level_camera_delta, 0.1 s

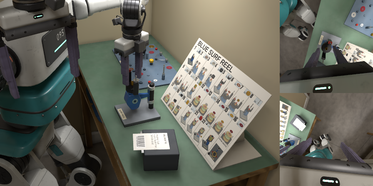R -199 352 560, 0 100 0, -78 0 -63, 128. L -21 586 954, 0 100 0, 65 0 76, 57. Base. Camera 757, 1 56 83, 100 -1 0

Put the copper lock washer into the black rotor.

R500500500 L500466505500494500500 B500500500
